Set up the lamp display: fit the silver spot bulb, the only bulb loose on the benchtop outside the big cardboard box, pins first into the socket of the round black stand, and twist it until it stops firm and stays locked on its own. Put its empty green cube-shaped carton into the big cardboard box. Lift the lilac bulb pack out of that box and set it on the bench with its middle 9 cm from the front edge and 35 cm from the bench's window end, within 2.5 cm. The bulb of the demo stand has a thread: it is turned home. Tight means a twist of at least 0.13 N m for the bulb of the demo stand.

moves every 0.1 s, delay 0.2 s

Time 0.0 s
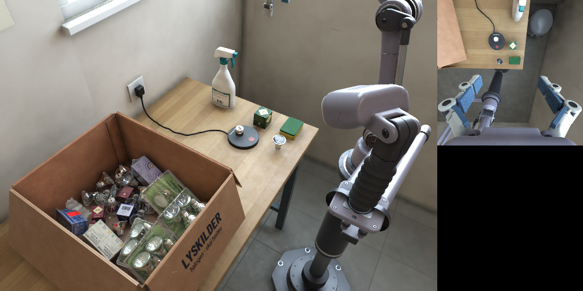C546 R548611501500600499555501583106

hold
R501505498500496501500
R501514495499490502495
R502526491498483503500
R504536486498475504496
R504542484498470506500
R504545483497468506496
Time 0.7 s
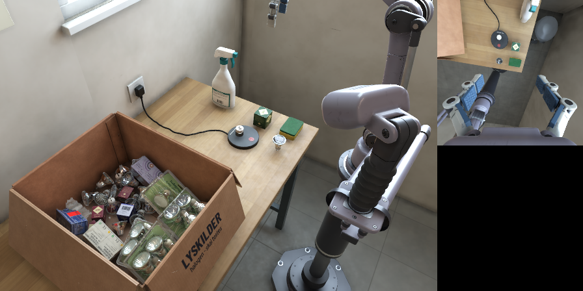C546 R549619498497600497537504593099

R505545483497468506500
R505545483497467506496
R505545484498467506500
R505545484498468506497
R505546484497468506500
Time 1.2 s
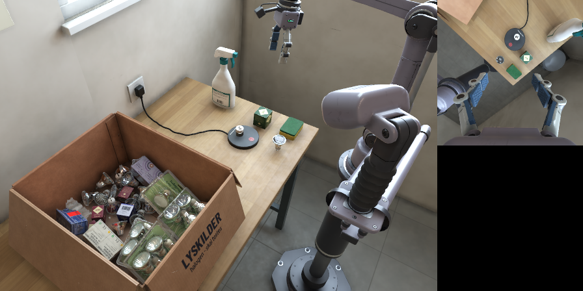C546 R552644488489599487476510597088

R505546485497469505496
R506549484498470505500
R506554483498471505496
R507557483498473505500
R507558483498473505497
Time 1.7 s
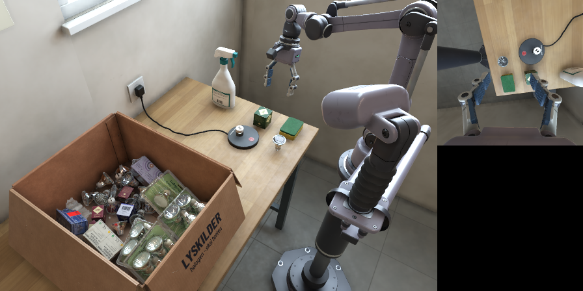C546 R555671479489596476425508566078

R507555484498474504500
R506550485498476504500
R505539489499481503500
R504526493499488502500
R502514496499493501500
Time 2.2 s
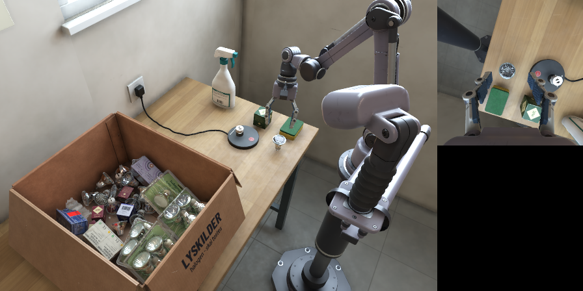C546 R559701470493594467403501523073

R501505498
hold
hold
R500501501
R500508500
R501515500500501500494
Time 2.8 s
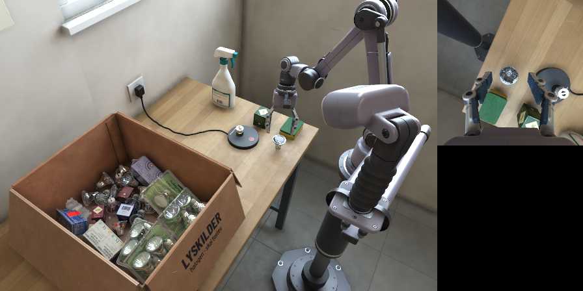C546 R560707468495594466401500515073

R502518500
R501519500500500500495
R500518500
R500515500500500500493
R500508500
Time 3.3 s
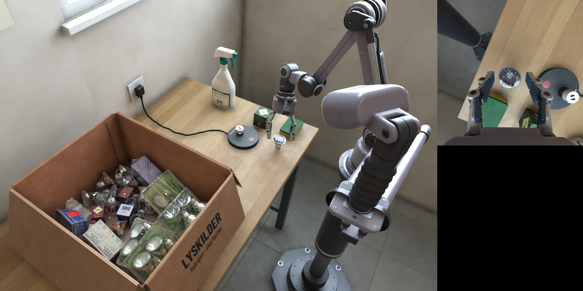C546 R560714468495594466401500515064

R500502500501500500486
hold
R500500500500500500500
hold
R500500500500500500493
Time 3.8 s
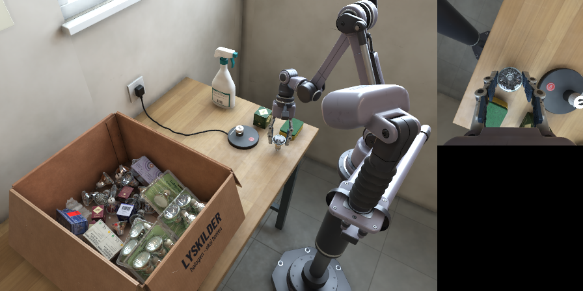C546 R560718468495594467401500515048

R500500500500500500504
hold
hold
hold
hold
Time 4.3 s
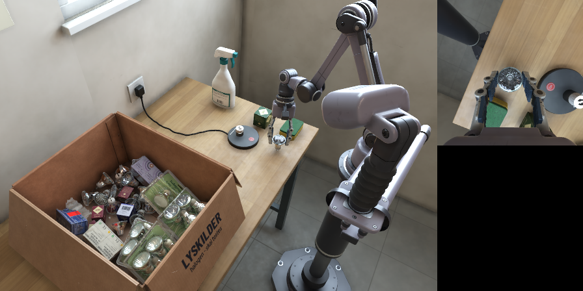C546 R560718468495594466401500515048

R500491500500503500500
R500480500500506500500
R499468500500510500500
R497461501500514500500
R492466504500520501500
R486476506500526501500
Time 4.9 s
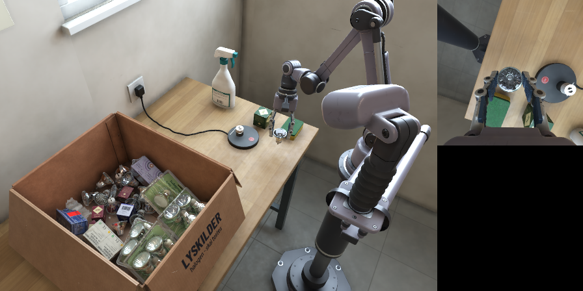C546 R560708468491594467404500527048

R483485508500530501500
R482493509500532500500
R480497509500533501500
R479499510500533501500
R479500511500533501500
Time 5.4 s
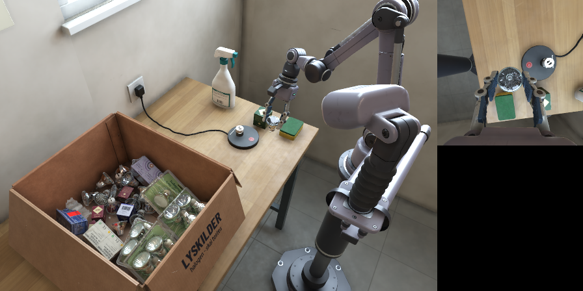C546 R551698473476594477431500572048

R479500511500533500500
R479499511500533500500
R479499511500533501500
R479500511500533501500
R479500511500533501500
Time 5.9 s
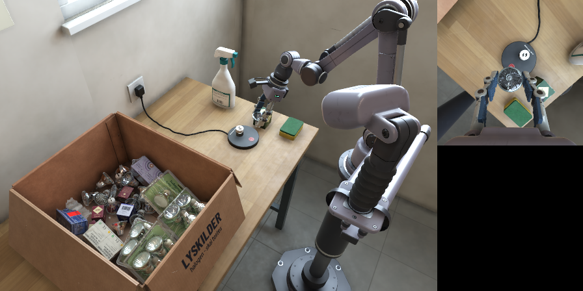C546 R540698478467594496487500599048

R479499511500533501500
R481500510500533501500
R484501509500530501500
R488503507500526501500
R492507504499519500500
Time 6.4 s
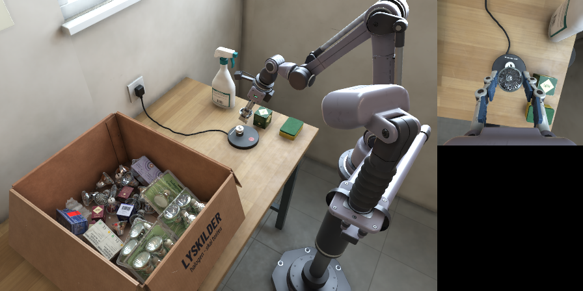C546 R528698484470594517547499588048

R494510503499511500500
R496507502500505500500
hold
hold
hold
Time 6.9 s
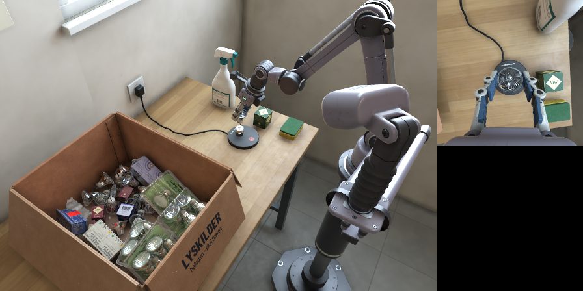C546 R525702486475594523568500574048

R501503500499498500500
R501507500499497500500
R500508500499496500500
R500507500499495499500
R500507500499496499500
R500507500499496499500
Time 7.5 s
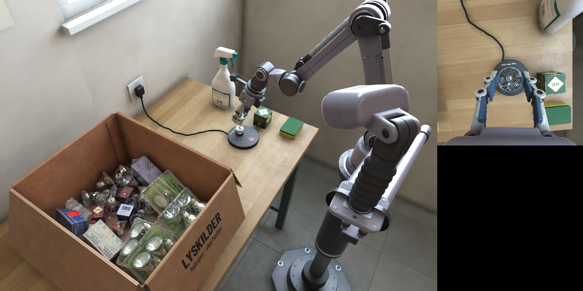C546 R525704486474594521564501576048

R500506501
R499504501
R500502499
hold
hold
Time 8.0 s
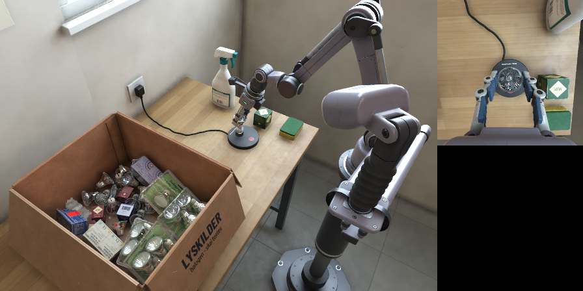C546 R525707486474595518560501580048

R500500501
R501500500
hold
R501500500
R500500501
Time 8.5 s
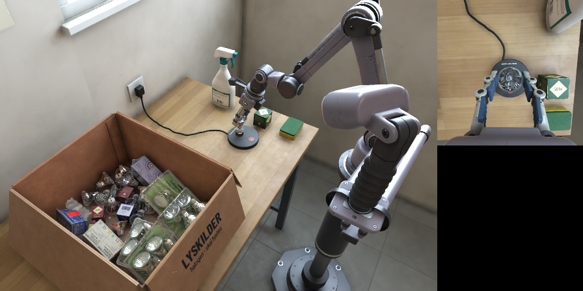C546 R525708486474595519560501580048

hold
R499501500
hold
hold
hold
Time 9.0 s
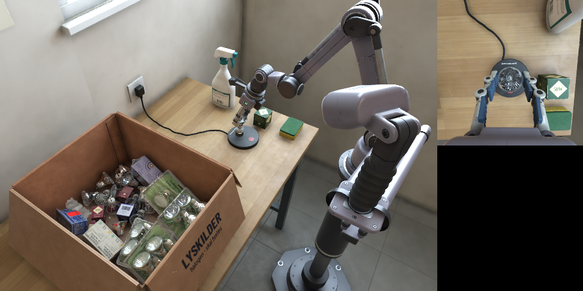C546 R525708486474595518560501580048

R500501500
R500502500
R500503500500502500500
R500503500500505500500
R501502500499511501500
R501502500499516501500
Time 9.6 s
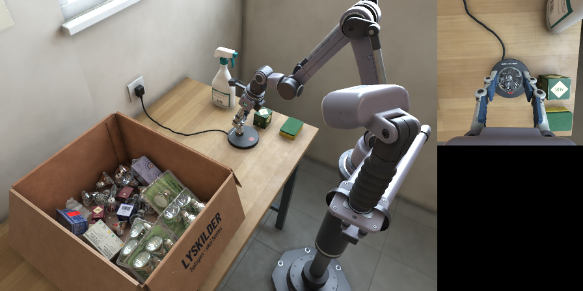C546 R525709486475595520561500579048

R501502500499521501500
R501502500499525501500
R501502500499526501500
R501502500499526501500
R501502500499526501500
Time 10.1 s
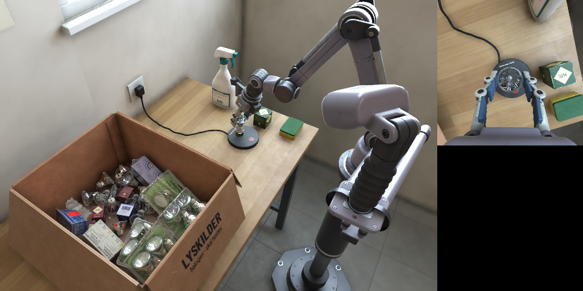C546 R525709486482595527583500556048

R501501500499526502500
R501501500499526502500
R501501500499526502500
R501501500499522501500
R501501499500517501500
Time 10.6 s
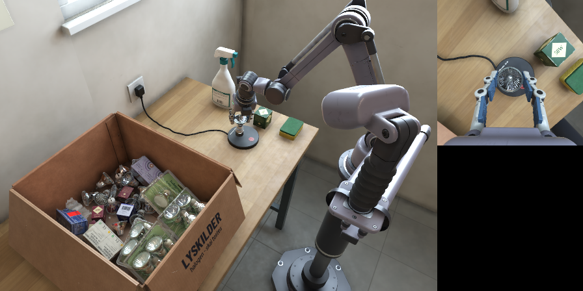C546 R525709486497595532599500510048

R501501499500516501500
R501501499500515501500
R501501500500510501500
hold
hold
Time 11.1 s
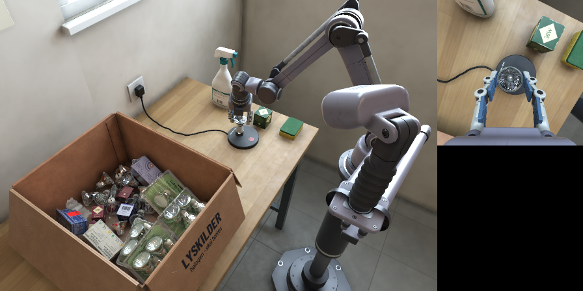C546 R525709486506595531598500479048

R501500500
R500499500
hold
hold
R500498500
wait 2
R500499500500501500510
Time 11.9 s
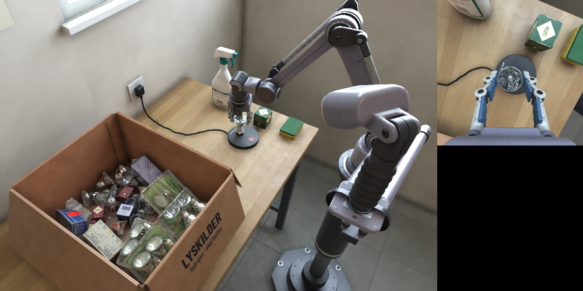C546 R525709486508595531597501475048

R500500501500500501516
hold
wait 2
R500499499
R500492499
R501483500500500500506
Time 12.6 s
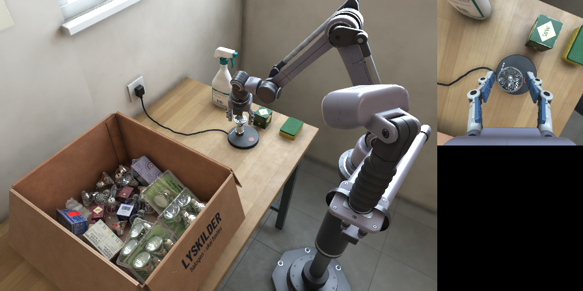C546 R525709486507595531597501475064

R503473502
R506468505500497499500
R510476509499484499500
R515489513498470499500
R520496516498463499500
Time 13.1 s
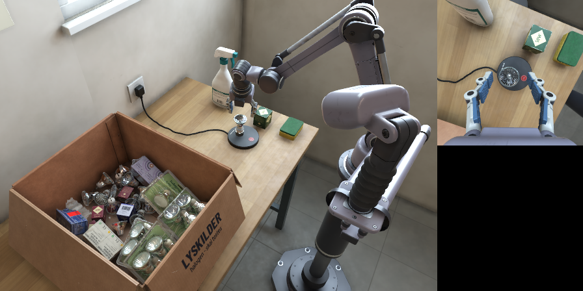C546 R526698487507595531597501477070

R522499518498461499500
R523501519498460498500
R523502519499460498500
R521504517499463498500
R519509515499468498504
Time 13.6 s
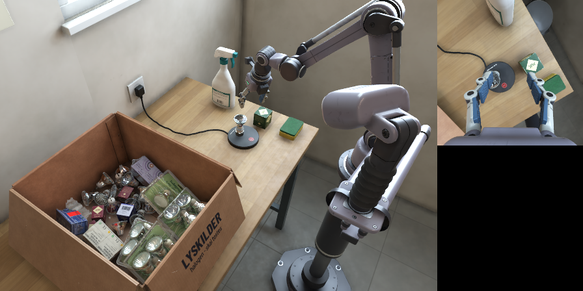C546 R537695496489596525591500542070

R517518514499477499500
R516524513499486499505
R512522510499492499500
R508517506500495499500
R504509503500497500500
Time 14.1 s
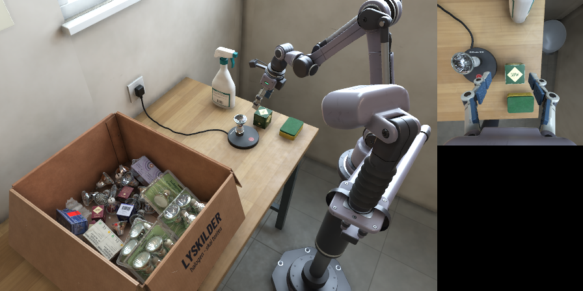C546 R547702504480597514558500581076

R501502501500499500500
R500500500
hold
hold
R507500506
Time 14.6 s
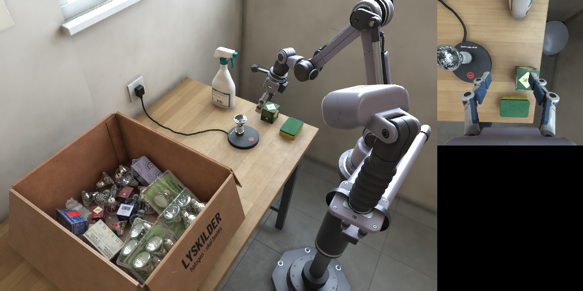C546 R549707506479597513554501584076

R514501512500501499500
R520502518
R523504520500501500497
R518512515501501500500
R509520507
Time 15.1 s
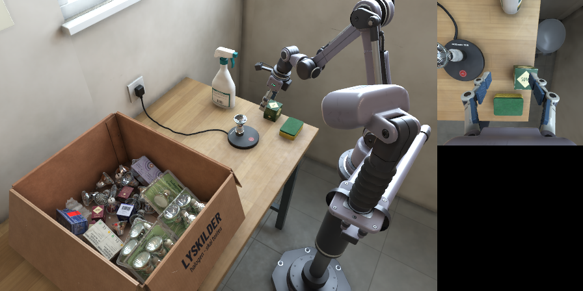C546 R554707511480597513554500584076

R503524503
R501524501500501500496
R500521500
R500517500499500500493
R500509500
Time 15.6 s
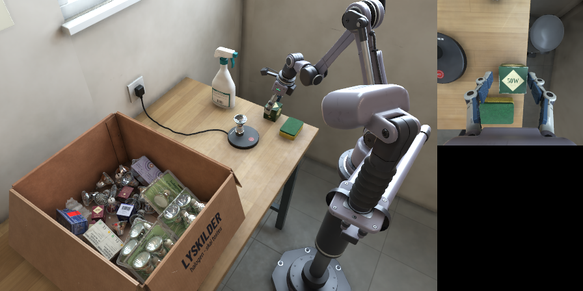C546 R559718515480597514556500583069

R500503500500500499492
hold
hold
hold
hold
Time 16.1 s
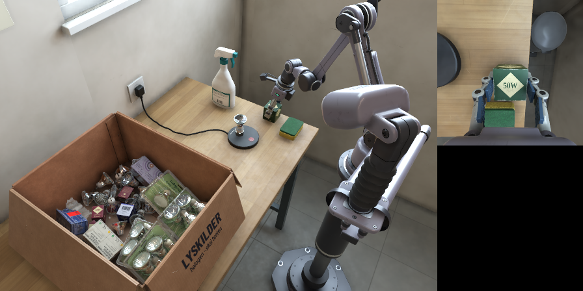C546 R559723515480597514556500583054

hold
R500494500
R500486500
R500477500
R500471500
R500469500
R500471500
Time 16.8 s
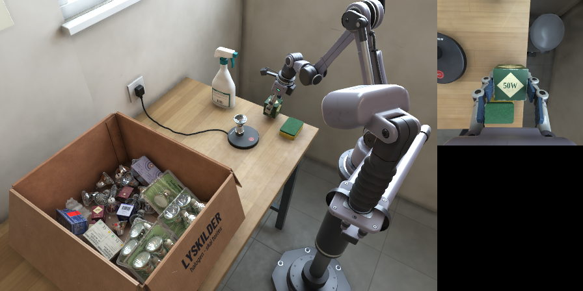C546 R559715515481597513556500583054

R500477500
R500485500
R500493500
hold
hold
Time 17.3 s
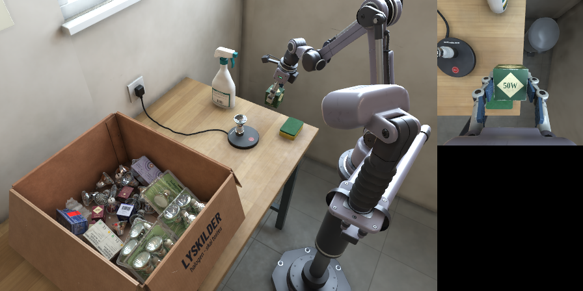C546 R559703515481597513556500583054

R495492498
R489482496
R480471491
R470465487
R459466480500498501500
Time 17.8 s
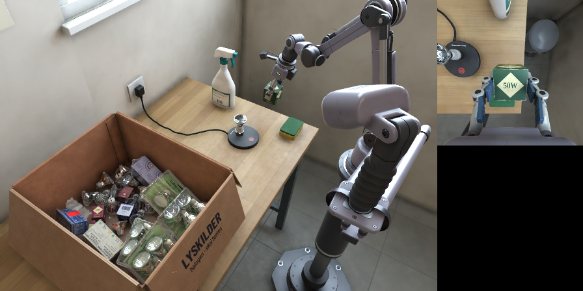C546 R556697514481597514556500583054

R450470474500496501500
R445476470500496501500
R443480469500496501500
R442481468500496500500
R443482468500496500500
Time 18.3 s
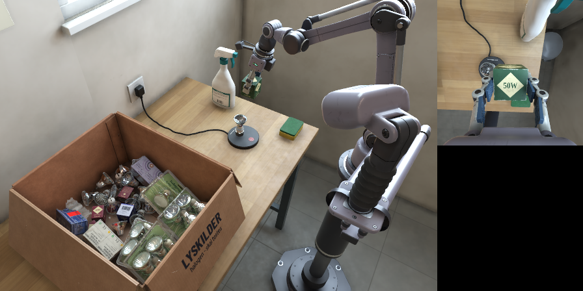C546 R531680501480597513551500586054

R443482468500495501500
R444482469500495501500
R444482468499496501500
R444482466499496501500
R447484463500496501500
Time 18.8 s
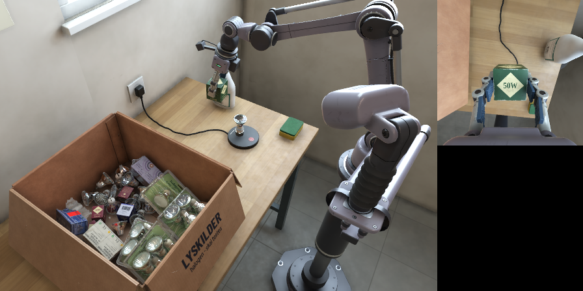C546 R499670483479597511544499590054

R449485459500495501500
R453487454500495501500
R457489450500496501500
R462491446500496501500
R466492443499496501500
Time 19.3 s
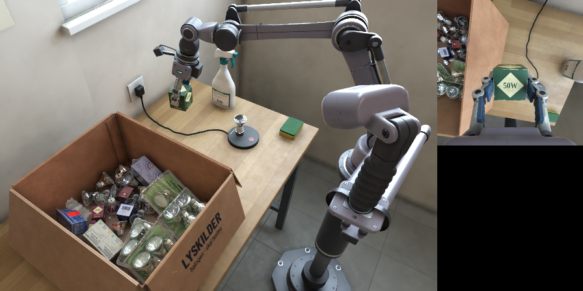C546 R471662460478597509537499593054

R470494440499496501500
R474497439500496500500
R476498437500496500500
R477500437500496501500
R477508440499496501500
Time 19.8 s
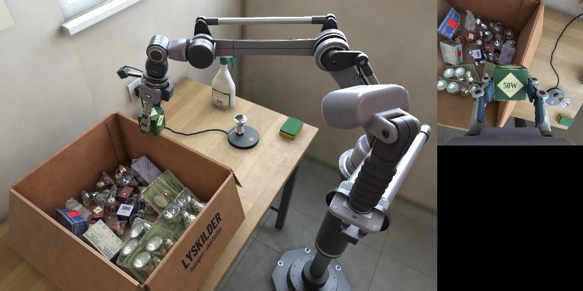C546 R454659427478597508530499595054

R476518444499496500500
R477529457500497500500
R478538469
R481545483
R484549493
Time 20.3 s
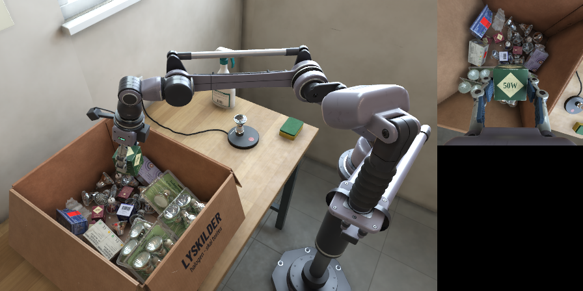C546 R442668398477597507524499597054

R486551499
R487551501
R488547503
R489542503
R493532502
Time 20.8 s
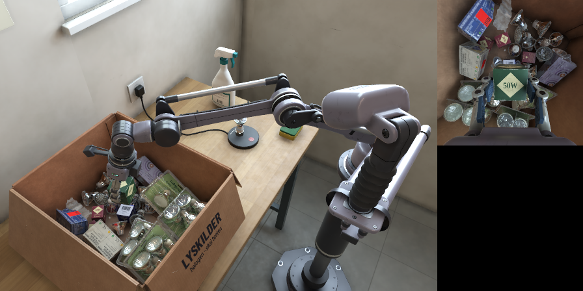C546 R434696395477597506524499597054

R497522501
R499516500
R499513500
R500507500
R500502500500500500512
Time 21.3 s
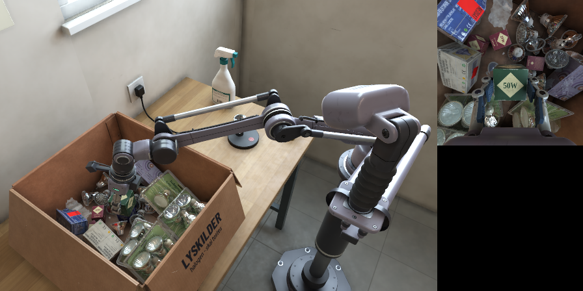C546 R431710395477597506524499597054

hold
hold
hold
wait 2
R500490500
R500479500500500500507
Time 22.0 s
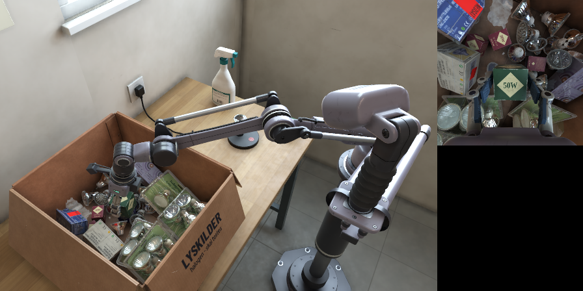C546 R431712395477597506524499597066

R501468500
R501461504500501500497
R500466519500505501500
R499477537500509501475
R499490552500513501500
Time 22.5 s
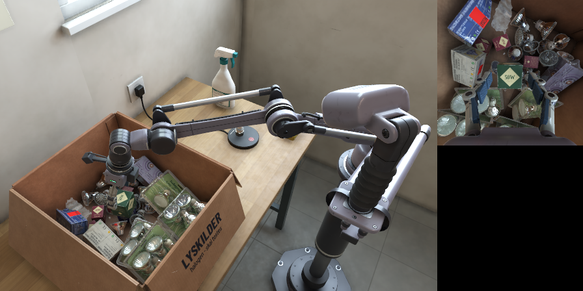C546 R431698396477597506524499597073

R500500558500515501480
R500506558500515501500
R499508551500514501493
R499515537500510501500
R500523521500505500500
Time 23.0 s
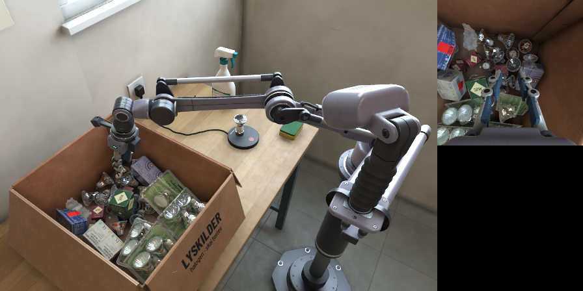C546 R431694423478597512547500588033

R500527508
R500526502
R503519496
R507510494
R510504492
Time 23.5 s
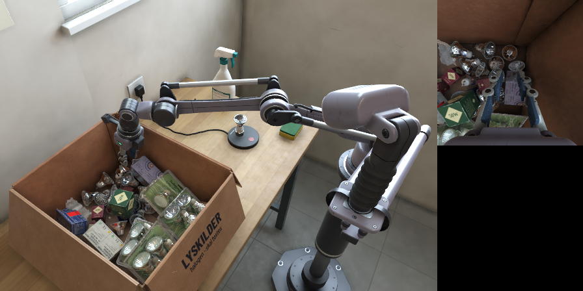C546 R431706434478597514555501583030

R511503492
R514503489499500498500
R516504487497500496500
R516504487497500495500
R514504489497500495500
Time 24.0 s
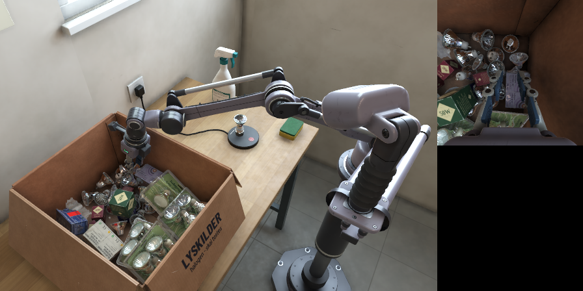C546 R436709430479597513555500583030

R508502493
hold
hold
hold
R501508502501500500500
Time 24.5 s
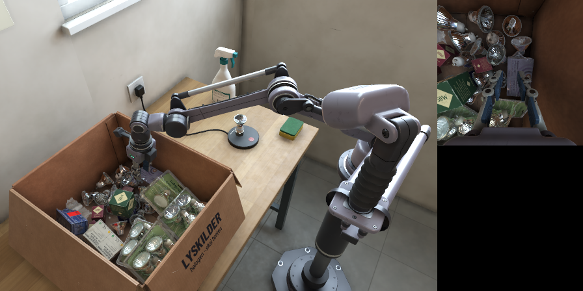C546 R442710425485598509555500583030

R502514503501500501500
R501513502
R500510501
R497505500
R495503500500499500500
R494503500500498500500
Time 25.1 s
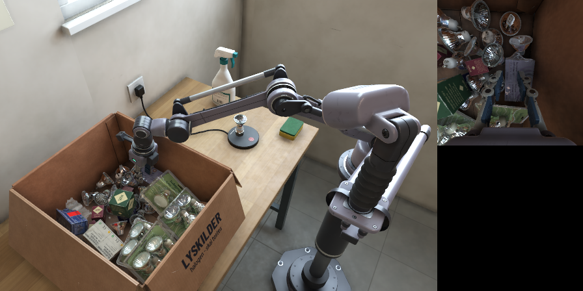C546 R442715426484598510555500583030

R493502500500498500500
R493502500500498501500
R493502500500498501500
R493502500500498501500
R494502500500498501500
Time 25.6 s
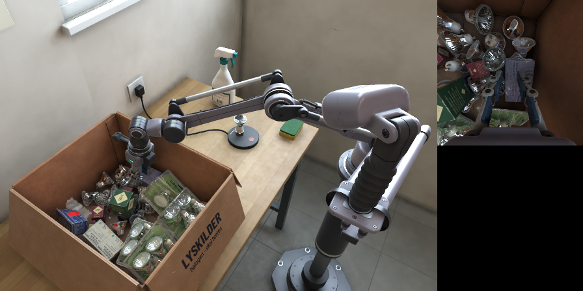C546 R440716426485598510553499585030

R494502499499498500500
R493501500499498500500
R496495500500499500503
R501490500502500500521
R506492501506501497500
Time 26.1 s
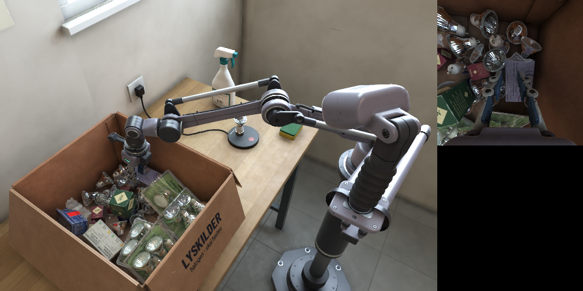C546 R437716426485598510550499587030

R510498503510502494526
R511501503512502493500
R510503502511502494500
R506507501507502496500
R503510501
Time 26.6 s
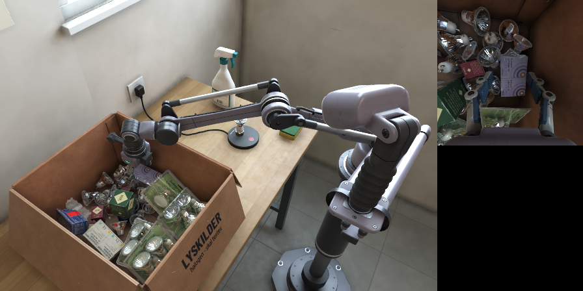C546 R440713427492597523551484585069

R501507500
R500503500
hold
hold
R500503501498499498500
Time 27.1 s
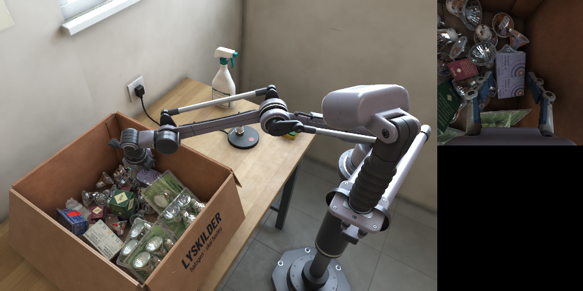C546 R442717427496596529551477583069

R501507502498499497500
R501509502499499498500
R500509500499500500497
R500507501497500502500
R500505501495500503495
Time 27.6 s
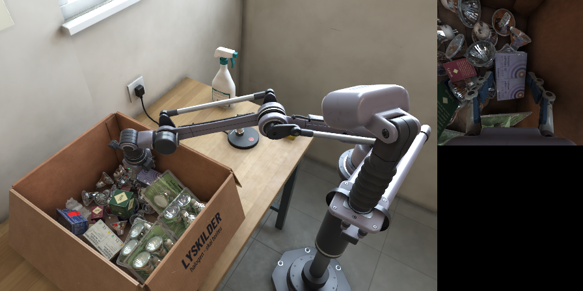C546 R442719428498596527550477584069

R500503501494500503500
R500502500494500503500
hold
R500501500499500501494
R500500500
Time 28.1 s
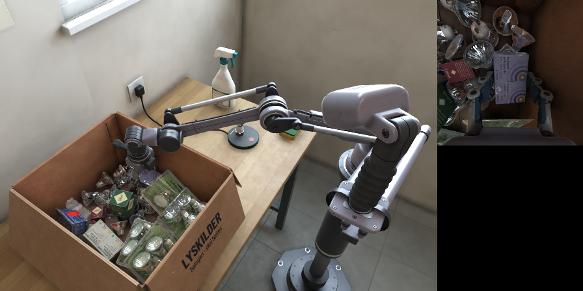C546 R442721428494598519551487585064

hold
hold
R499493501
R497485502
R495481504
